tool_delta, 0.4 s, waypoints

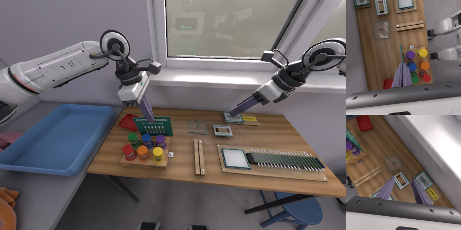R 270 318 361, -28 91 31, 75 0 67, 59. L -85 326 313, 20 98 -1, -9 0 -100, 1. Base. Camera 489, 0 70 72, 100 0 0

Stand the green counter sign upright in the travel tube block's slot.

R500500500 L499500505500500500499 B500500500
